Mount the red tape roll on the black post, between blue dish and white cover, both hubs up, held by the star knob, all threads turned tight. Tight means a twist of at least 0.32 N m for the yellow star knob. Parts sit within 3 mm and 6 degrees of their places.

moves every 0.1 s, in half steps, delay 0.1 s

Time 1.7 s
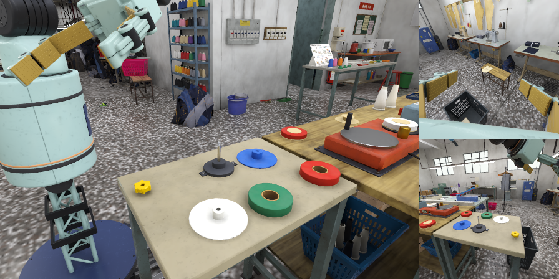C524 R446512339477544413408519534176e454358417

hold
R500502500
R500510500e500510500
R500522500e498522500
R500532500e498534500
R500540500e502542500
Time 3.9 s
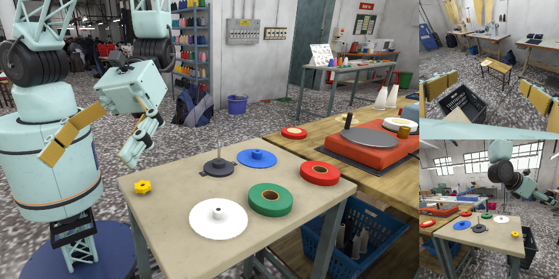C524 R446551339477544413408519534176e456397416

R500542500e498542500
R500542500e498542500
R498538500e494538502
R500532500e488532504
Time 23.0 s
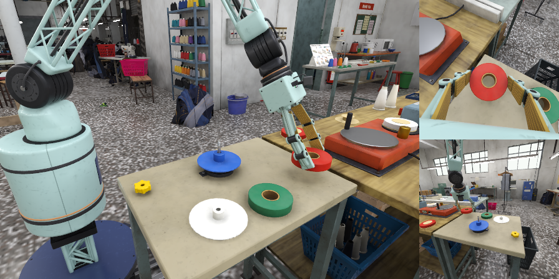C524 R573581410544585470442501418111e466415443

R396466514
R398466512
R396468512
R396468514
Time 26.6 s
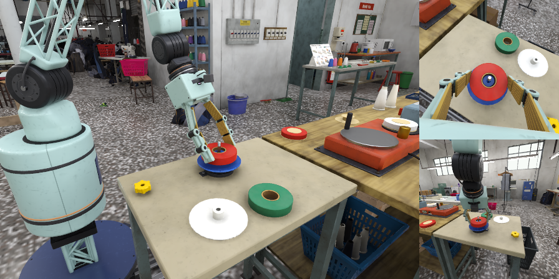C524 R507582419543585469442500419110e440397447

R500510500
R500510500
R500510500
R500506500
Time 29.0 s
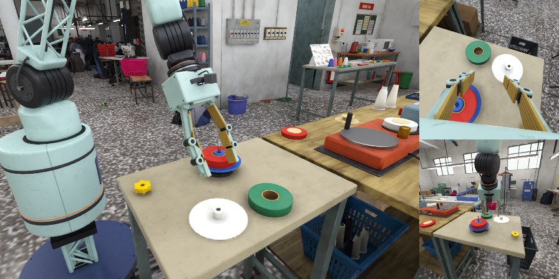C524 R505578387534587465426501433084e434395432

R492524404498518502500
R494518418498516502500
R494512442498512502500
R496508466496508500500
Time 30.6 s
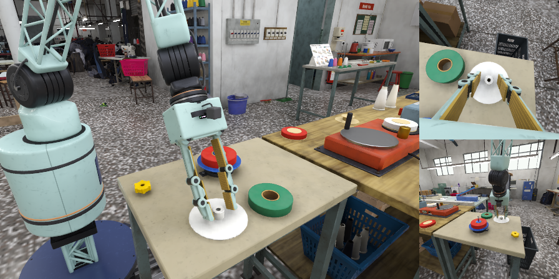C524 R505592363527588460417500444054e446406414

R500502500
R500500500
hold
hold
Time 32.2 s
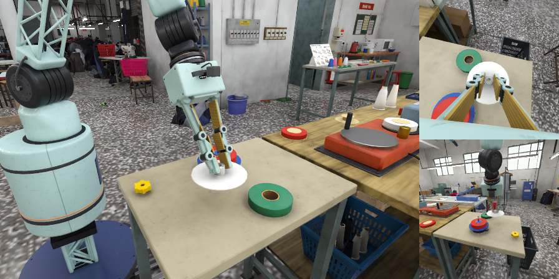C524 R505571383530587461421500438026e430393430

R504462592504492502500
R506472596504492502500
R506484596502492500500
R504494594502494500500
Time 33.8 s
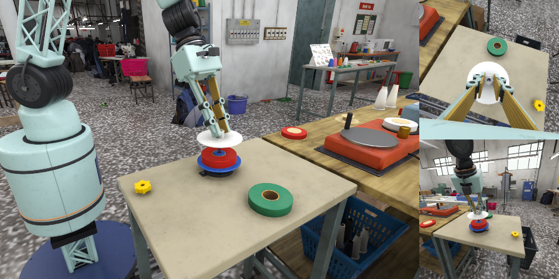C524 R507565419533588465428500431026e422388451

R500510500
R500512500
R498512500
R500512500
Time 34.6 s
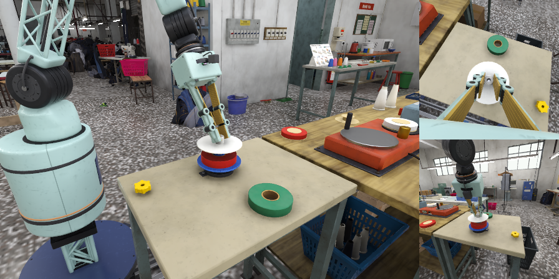C524 R507570419534588465428500431026e426390451

R500512500
R500510500
R500512500500500502500
R500500500500500500500
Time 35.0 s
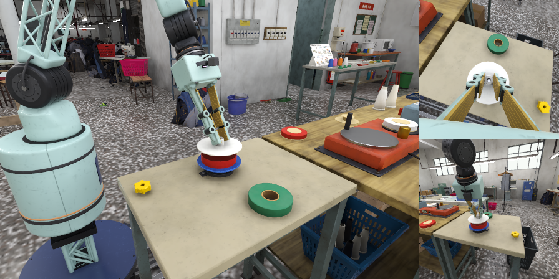C524 R507571419533588465428500431026e428391451

hold
hold
hold
hold
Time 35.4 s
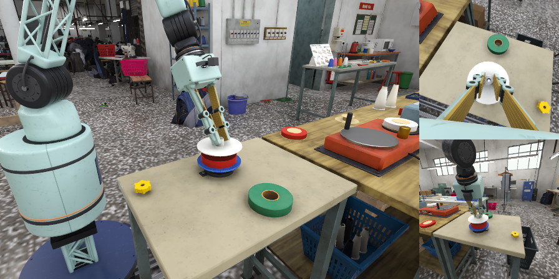C524 R507571419534588465428500431026e428391451

hold
hold
hold
R502500500
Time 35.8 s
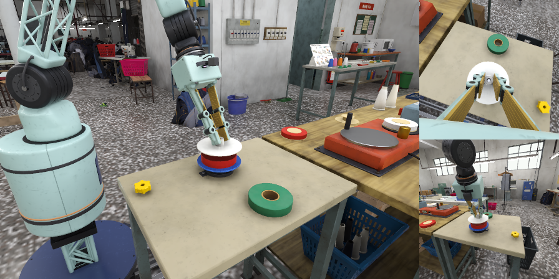C524 R507571419534588465428500431026e428391451

R500502500
R498502500500500500500
R500500500
R502500498
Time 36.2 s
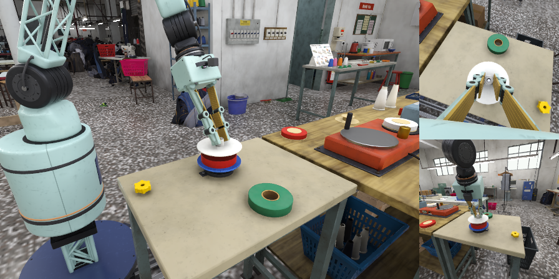C524 R507571419534587465428500431026e429391451

R502500500
R500500502500500500500
hold
R500500498
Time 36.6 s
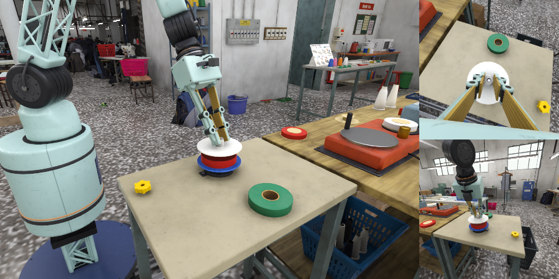C524 R507572419533588465428500431026e429391451

R500500498
R500502500
R500504500
R500508500
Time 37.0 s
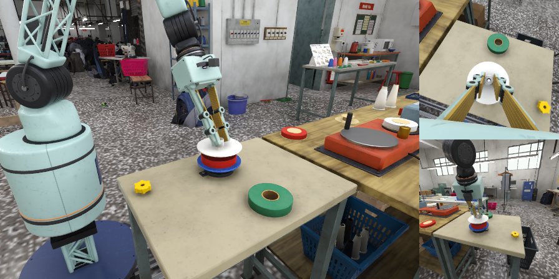C524 R507572419533588466428500431026e429391450

R500510500
R500512500
R500510500
R500510500
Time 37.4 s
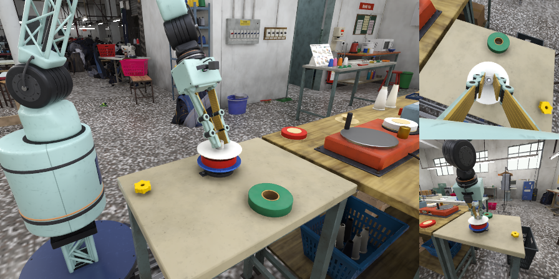C524 R507574419534588465428500431026e431392450

R500510500
R500508500
R500510500
R500510500
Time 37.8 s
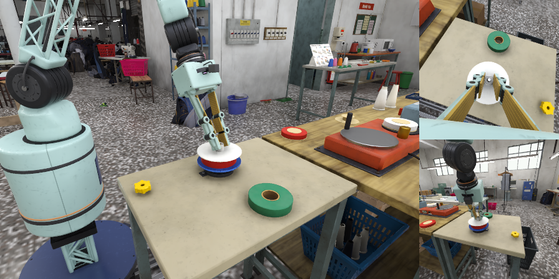C524 R507576419533588465428500431026e433393450

hold
hold
R500502500500502500525
R500500500500504500500
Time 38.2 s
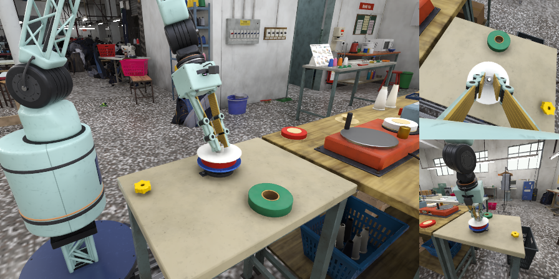C524 R507577419533588465428500431026e434394450

R500500500500504500500
R500498500
R500496500500502500500
R500492500500502500511
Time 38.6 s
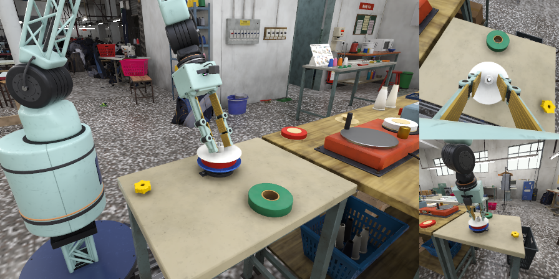C524 R507577419533588464426500433051e435394451

R500486500
R500476500
R496462498502500500500
R490454494502502502500
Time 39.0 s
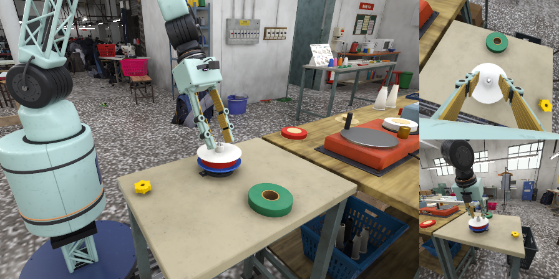C524 R507573419532588464426500433062e431392451

R476460486504504504500
R462476480508508508500
R442498466512512510500
R428514460516516512500
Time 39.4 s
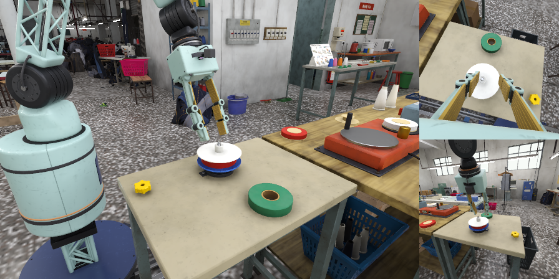C524 R501565416528590467423500436062e420387449

R416526454518518514500
R412528452518518514500
R412528452518518514500
R412528452518518514500
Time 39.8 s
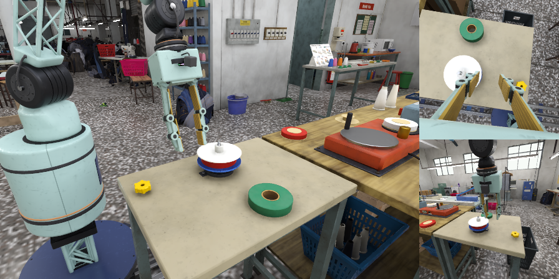C524 R484570406517596477416502446062e415386441

R412528452518520514500
R412526452518520514500
R416526454518518514500
R422528458518516512500
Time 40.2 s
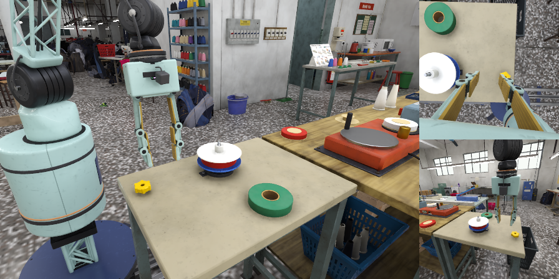C524 R465576396507599489409502458062e413386429

R442534470514514510500
R460538482510510508500
R480536492506506506500
R490526496502504506500
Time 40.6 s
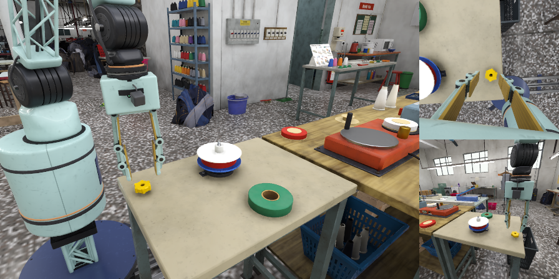C524 R454583390502600500406502466062e414389417

R498514500
R500504500
hold
hold
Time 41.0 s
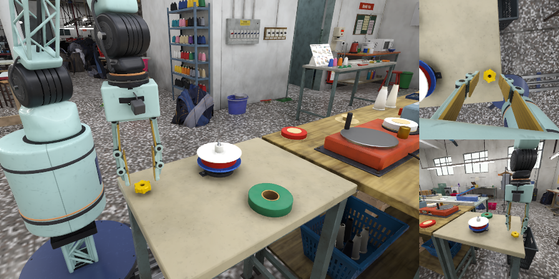C524 R454586389500600500405500467062e418392414

R500506500
R500514500
R498526500
R498532500
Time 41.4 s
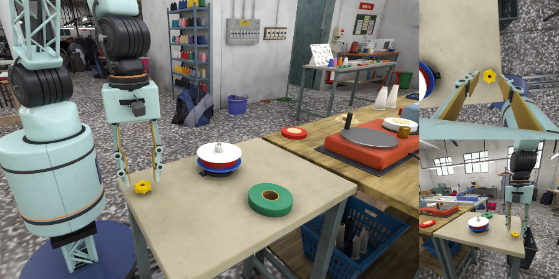C524 R454588389500600500405500467062e420392413

R500528500
R500518500500500500468
R500510500
R500506498
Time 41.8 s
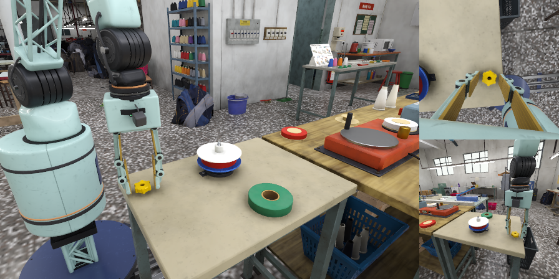C524 R454593390500600500405500467060e425396409

R500502500
hold
hold
hold
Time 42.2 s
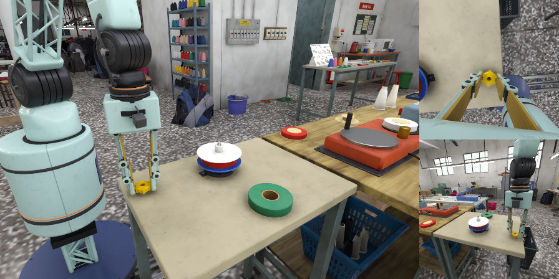C524 R454593389500600500405500467041e426396409

hold
R500492500
R502480500500498498500
R510462506500494498500
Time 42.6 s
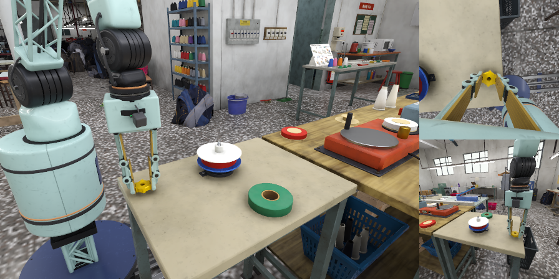C524 R454592389500600500406500467040e425396409

R522450512500490500500
R544446524500482502500
R564452534502472502500
R580456542502466500500
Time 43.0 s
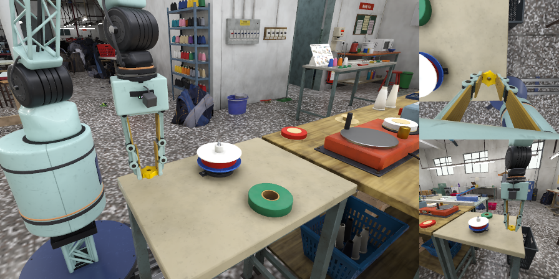C524 R460582393500600499409499458040e418391418

R586460546502462498500
R586460548502462498500
R588462548504462498500
R588460548504462496500
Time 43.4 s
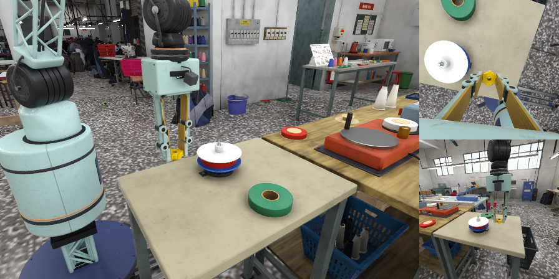C524 R478573403498600498424498435040e420389428

R588462548504462496500
R586468548504464496500
R586476546504468498500
R576486540504476498500
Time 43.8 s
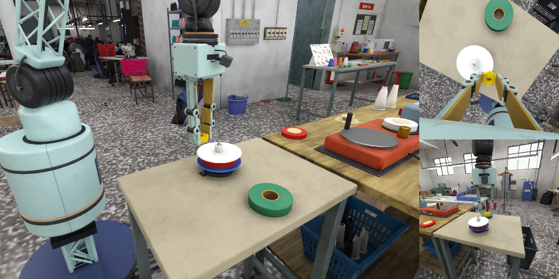C524 R494566411499600498442498419040e424390434

R560496532502484498500
R538506520502490496500
R520510512502494496500
hold
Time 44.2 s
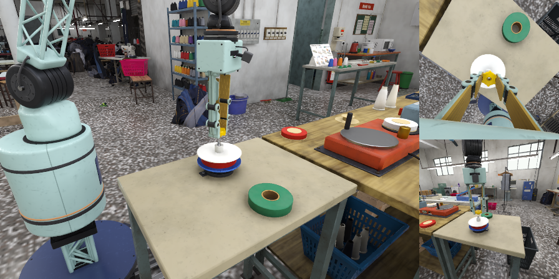C524 R507565418499600499453499412040e430392437

hold
hold
hold
R500502500
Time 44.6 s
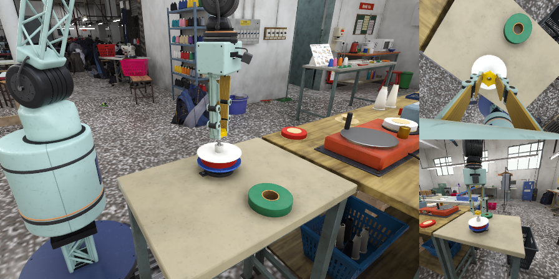C524 R507565419500600500454500411040e431393437

R500506500
R500510500
R500510500
R500510500
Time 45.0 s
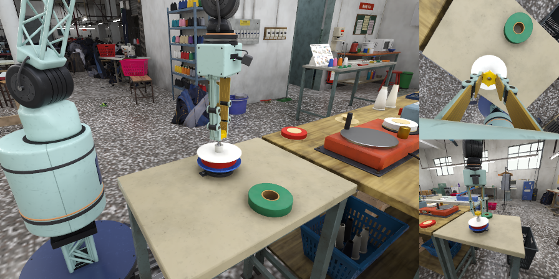C524 R507567419500600500454500411040e432393437

R500510500
R502510500
R502508500
R500508500
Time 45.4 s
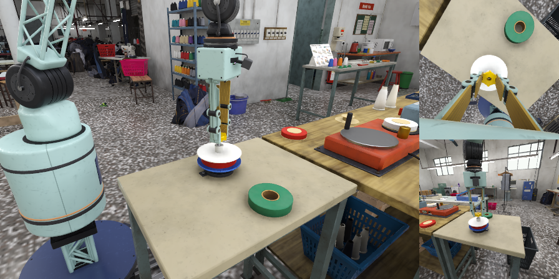C524 R507569419500600500454500411040e433394436

R500508500
R500508500
R500506500
R500500500
